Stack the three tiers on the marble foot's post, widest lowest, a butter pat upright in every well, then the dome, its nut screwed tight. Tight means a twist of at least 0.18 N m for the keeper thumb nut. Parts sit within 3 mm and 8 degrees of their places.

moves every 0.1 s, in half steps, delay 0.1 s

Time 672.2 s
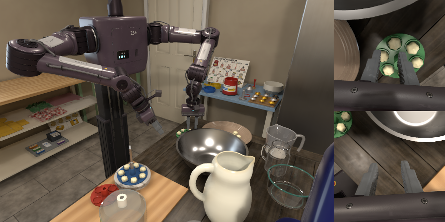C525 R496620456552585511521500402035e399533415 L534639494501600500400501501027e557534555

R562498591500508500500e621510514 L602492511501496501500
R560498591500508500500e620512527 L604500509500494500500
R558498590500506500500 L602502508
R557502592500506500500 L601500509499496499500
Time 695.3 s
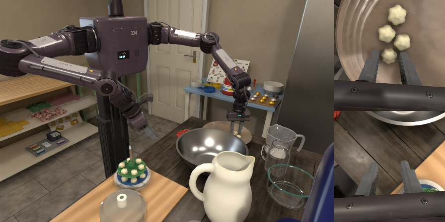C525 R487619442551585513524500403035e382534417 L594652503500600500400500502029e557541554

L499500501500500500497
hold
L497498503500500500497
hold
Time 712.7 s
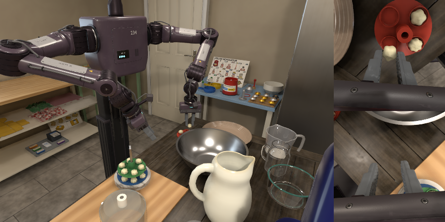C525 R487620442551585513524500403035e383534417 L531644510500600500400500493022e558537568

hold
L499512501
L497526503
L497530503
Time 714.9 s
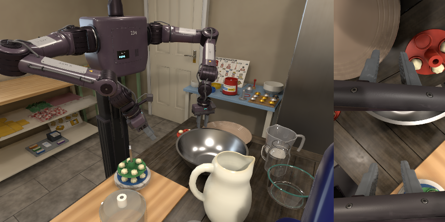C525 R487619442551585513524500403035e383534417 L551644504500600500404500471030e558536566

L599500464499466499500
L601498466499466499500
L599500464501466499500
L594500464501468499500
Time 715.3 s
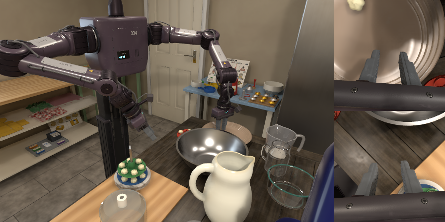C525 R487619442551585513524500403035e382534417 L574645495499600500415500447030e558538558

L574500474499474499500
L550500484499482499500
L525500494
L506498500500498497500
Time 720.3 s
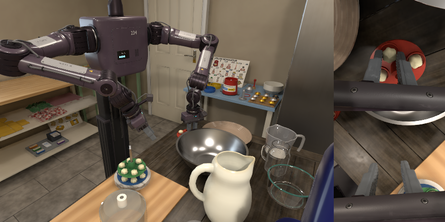C525 R487620442551585513524500403035e382534417 L533652498500600500409500459022e557544557

L499500501500500500500
hold
hold
hold
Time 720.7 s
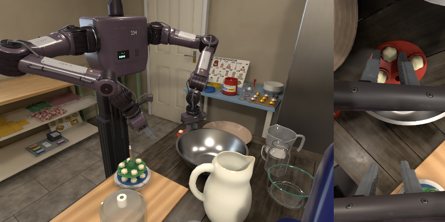C525 R487620442551585513524500403035e382534417 L533653498500600500409500459027e556544557

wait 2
R513498524 L500476503
R530498547 L503452503
R546500571e576504486 L514432502e507460510
R557500586e597504487 L530424503500500500503
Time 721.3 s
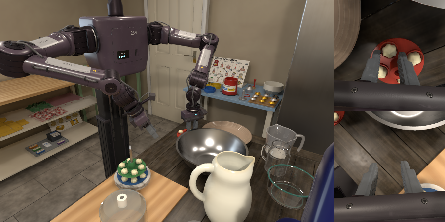C525 R490620447551585513525500403035e387534416 L534647498500600500409500459027e557542558

R560498591 L560444504
R561498593 L586472504
R561498593 L598490504
R561498590 L599498502
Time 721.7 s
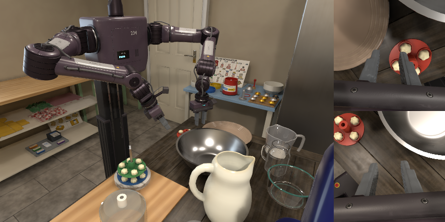C525 R503620466551585513525500403035e410537415 L546636498500600500409500459030e558534564

R558496590 L598502504
R557500589 L596502503
R557510589e601516551 L595500501
R552526585 L589500501
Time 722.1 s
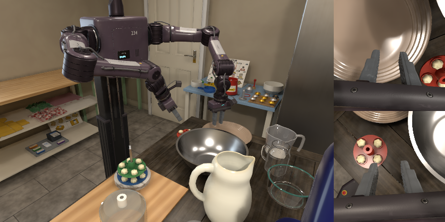C525 R516620484551585513525500403035e434541422 L566636498499600500409499459030e558534564

R542552567 L571500501
R528574546 L547498500
R512570522 L520496499
R499552504
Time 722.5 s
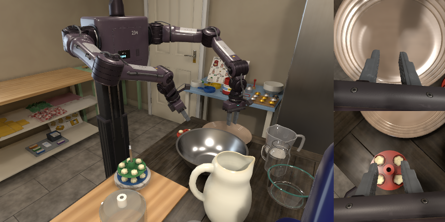C525 R528631502551585513524500403035e450548434 L586636499499600500409499459030e558534560

R494528497 L494498500
hold
hold
hold
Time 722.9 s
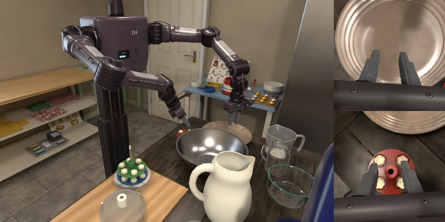C525 R528638502551585513524500403035e450552436 L586636498500600500409500459030e558534559

hold
hold
R496498499
hold
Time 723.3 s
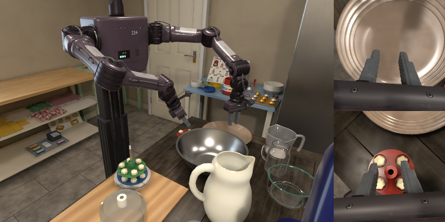C525 R528639502551585513524500403035e450552436 L587637499500600500409500459030e558534560

L496498499
hold
hold
R497514500
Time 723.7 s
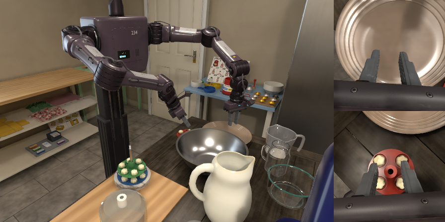C525 R528639502551585513524500403035e450552435 L586637498500600500409500459030e558534559

R497532500
R497536500
R499534499
R497530500
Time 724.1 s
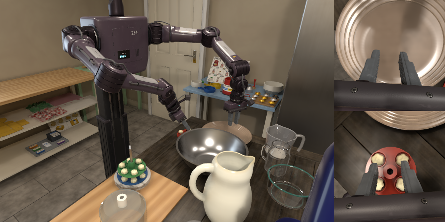C525 R528644502551585513524500403035e450555437 L586637498500600500409500459030e558534559

R494522500
R496510499
hold
hold
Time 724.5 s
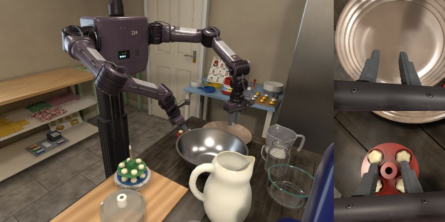C525 R528650502551585513525500403035e450557438 L587637498500600500409500459030e558534559

R497498500500500500485
hold
R499500501
hold
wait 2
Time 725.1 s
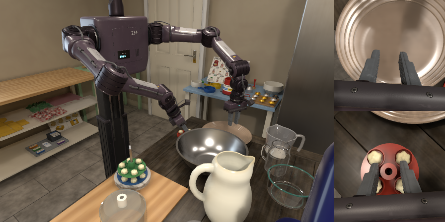C525 R529650502551585513525500403025e450557438 L587637498500600500409500459030e558534559

hold
R497498500500500500494
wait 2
R496484502
R494468500
R496450499
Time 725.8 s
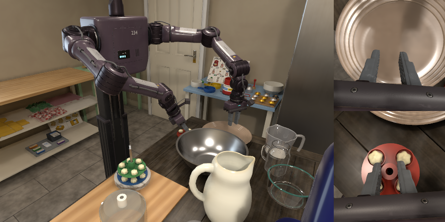C525 R528649502551585513525500403024e450557438 L587637498500600500409500459030e558534559

R497436497
R494422495
R490412490
R485410483
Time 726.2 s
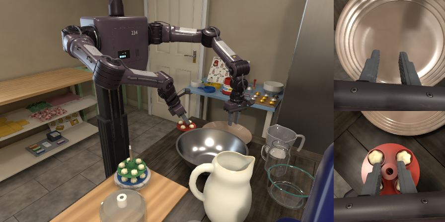C525 R528635501551585513524500403024e449551434 L587637498500600500409500459030e558534559

R479414475e482448472
R471420464
R463428452
R456440442
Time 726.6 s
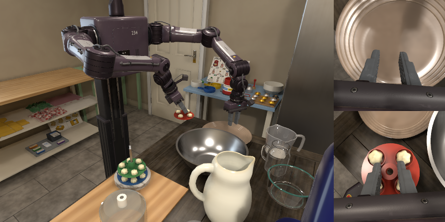C525 R523614495551585513524500403024e445540428 L587637498500600500409500459030e558534559

R450452437
R447466431
R445478427
R441490425
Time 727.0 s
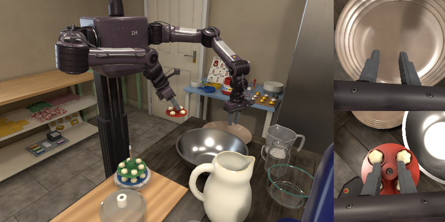C525 R514605482551585513524500403024e428533419 L586636498500600500409500459030e558534559

R441496425
R444500425e401492489
R444502425
R444500425
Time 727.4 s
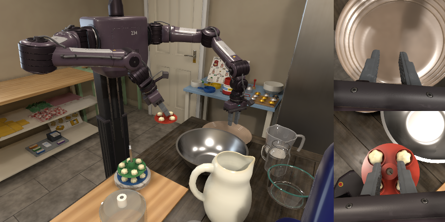C525 R501604465551585513525500403024e405531414 L586637498500600500409500459030e558534559

R441502425
R444502425
R444502425
R444500425
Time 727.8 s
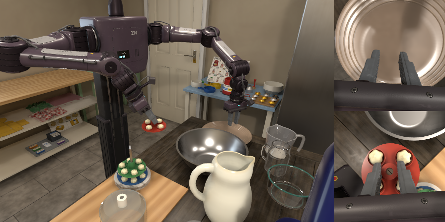C525 R488605445551585513525500403024e383532417 L586636498500600500409500459030e558534559

R444500425
R445500427
R450502434
R457502443
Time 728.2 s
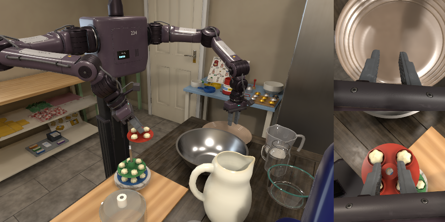C525 R475605428551585513525500403024e367532423 L586636498500600500409500459030e558534559

R465500453
R473498467500500500500
R481498479
R491498492
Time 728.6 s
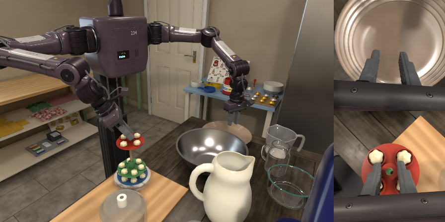C525 R469605419551585513525500403024e361532427 L586636498500600500409500459030e558534559

hold
R500498503
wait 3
R500498503
R500498506
hold
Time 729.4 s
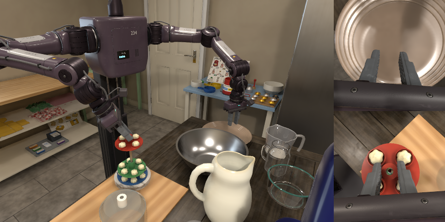C525 R468605418551585513525500403024e361532427 L586636498500600500409500459030e558534559

hold
R499498501
hold
R500504503
R500514503
R500520503
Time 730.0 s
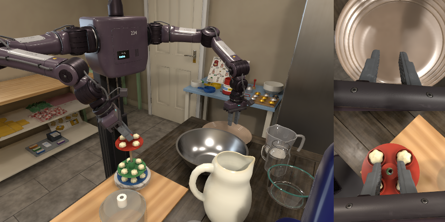C525 R468606418551585513525500403024e361532427 L586636498500600500409500459030e558534559

R499524501
R499524501
R499526501
R500528503
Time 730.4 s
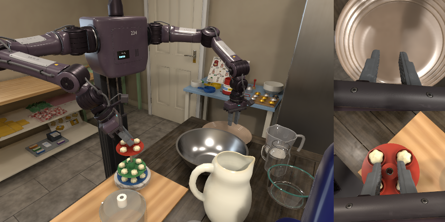C525 R468611418551585513525500403024e362533427 L586636498500600500409500459030e558534559

R499532504
R499534501e515502490
R499530501e512498493
R499522501
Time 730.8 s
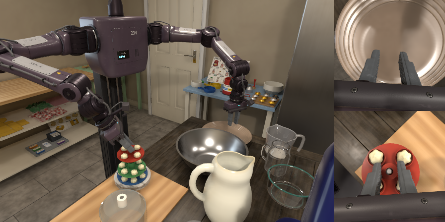C525 R468619418551585513525500403024e364534425 L586636498500600500409500459030e558534559

R497522503
R497524503
R497524503
R499516501500502500511
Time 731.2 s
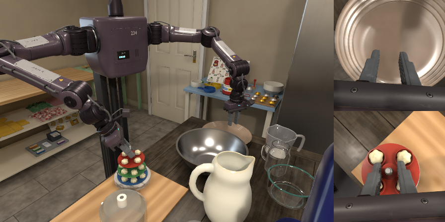C525 R468625418551585513525500403024e365534424 L586636498500600500409500459030e558534559

hold
R499500501500500500500
hold
hold
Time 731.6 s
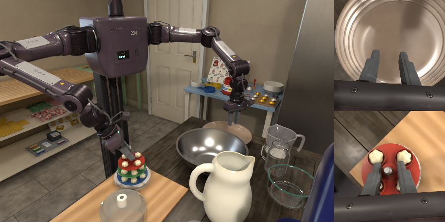C525 R468627418551585513524500403024e366535424 L586636498500600500409500459030e558534559

R500498503
hold
hold
hold
R487480499
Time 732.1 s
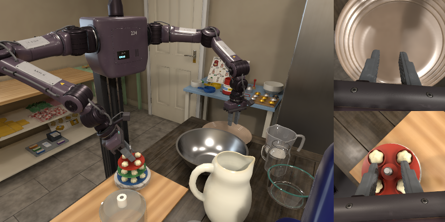C525 R469627418551585513524500403035e366535424 L586636498500600500409500459030e558534559

R476460497
R464442488
R460430479
R469436457
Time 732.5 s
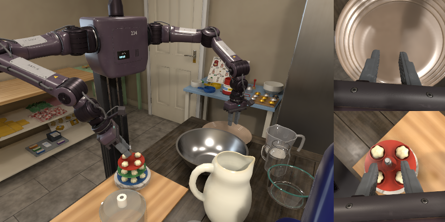C525 R464619417552585513524500403035e360533428 L586636498500600500409500459030e558534559

R487452433500500500503
R506474415
R520490409
R524498407
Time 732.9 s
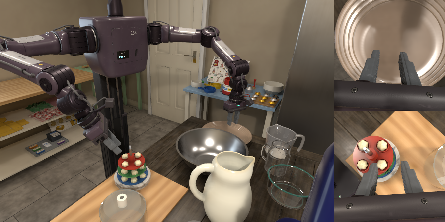C525 R460609403552585513524500403037e360532428 L586636498500600500409500459030e558534559

R524500407
R523498409e575492464
R521496413
R520500417
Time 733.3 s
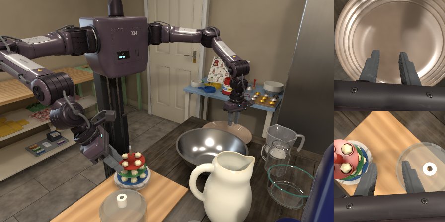C525 R466609381552585514524501403038e374531420 L586636498500600500409500459030e558534559

R518510432
R511520456
R504526481
R499518499
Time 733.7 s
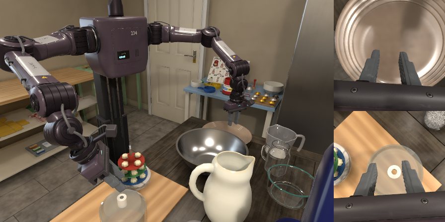C525 R470611365552585513524501403038e389531416 L586636498500600500409500459030e558534560

hold
hold
hold
R500514500
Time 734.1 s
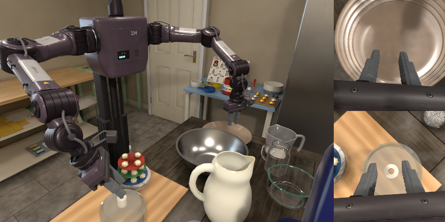C525 R470614365552585513524500403038e389532416 L586636498500600500409500459030e558534560

R500532500500498500500
R499536501
R499534501
R499528504
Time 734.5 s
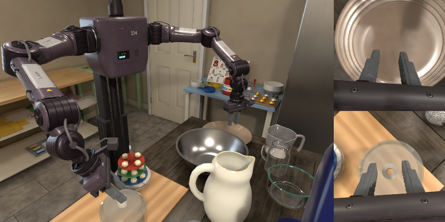C525 R470620364551585513525500403038e392535415 L586636498500600500409500459030e558534559

R497520506
R499510504
hold
hold
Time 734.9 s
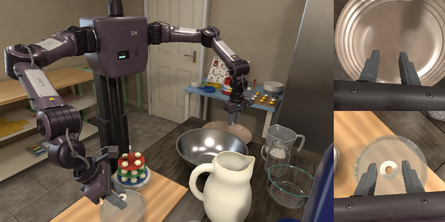C525 R470625364551585513525500403038e393537415 L586636498500600500409500459030e558534560

R499498504500500500484
hold
R497498503
hold
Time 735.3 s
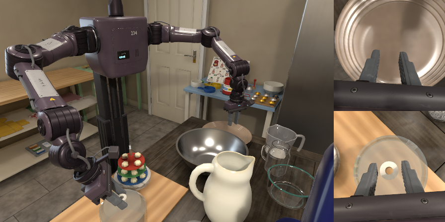C525 R470625364551585514525500403029e393537415 L586636498500600500409500459030e558534560

hold
hold
R500500503499500501493
R500500503500500500504
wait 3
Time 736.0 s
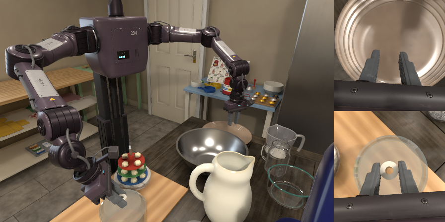C525 R470625365552585514525500403027e393537415 L586636498500600500409500459030e558534559

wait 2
R499480501
R499460501
R499434504
R499414507
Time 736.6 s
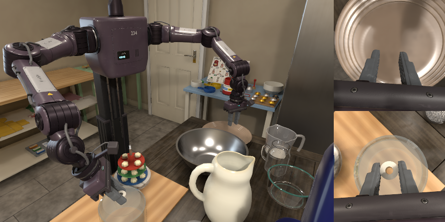C525 R470620364551585514525501403027e392535415 L586637498500600500409500459030e558534559

R499402510
R500402514
R499408524
R500412538
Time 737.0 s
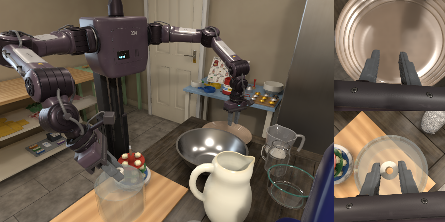C525 R470599366551585513525500403027e387527416 L586636498500600500409500459030e558534560

R498426558500500500500
R495440575
R496458586
R497472593
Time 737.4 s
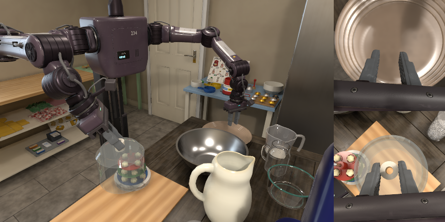C525 R469584379551585513525500403027e377524419 L586636498500600500409500459030e558534560

R497486596
R497494596
R496498598
R496500595
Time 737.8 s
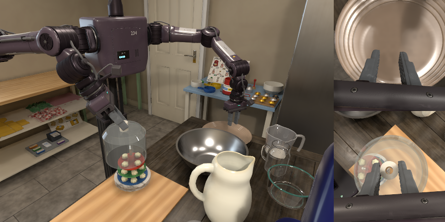C525 R469582398551585513525500403027e367526424 L586636498500600500409500459030e558534559

R497512585
R497528568
R497544544500500500500
R496554521
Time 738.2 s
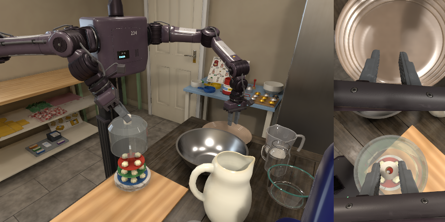C525 R468587417551585513525500403027e360528427 L586636498500600500409500459030e558534559

R497560509 L499498501
R497558503
R497552503
R497542503
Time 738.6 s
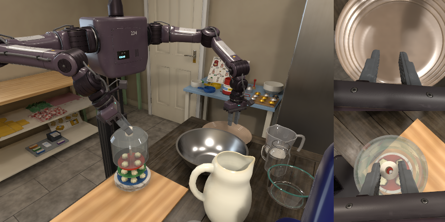C525 R468599418551585513525500403027e360530428 L586636498500600500409500459030e558534559

R497534503e510498493
R499528501
R499514501
hold
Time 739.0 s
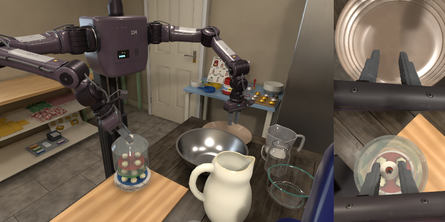C525 R468608418551585513525500403027e361531427 L586636498500600500409500459030e558534559

hold
hold
hold
R500508503
R500518503
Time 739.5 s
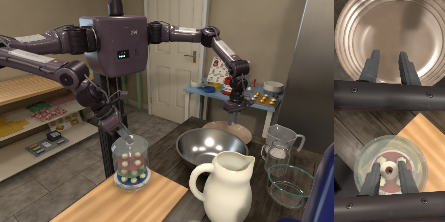C525 R468608418551585513525500403027e361531427 L586636498500600500409500459030e558534559

R497520503
R497520503
R497522503
R499522501
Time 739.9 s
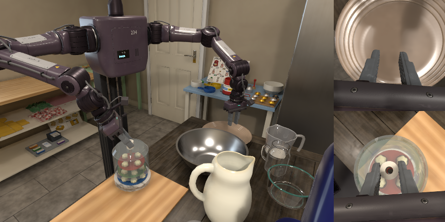C525 R468614418551585513525500403027e362532426 L586636498500600500409500459030e558534559

R499522501
R499520501
R497516503
R500512503500500500511
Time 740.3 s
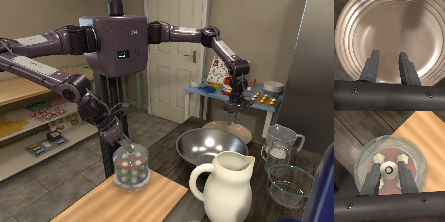C525 R468619418551585513524500403027e363533425 L586636498500600500409500459030e558534559

R500506503
hold
hold
hold
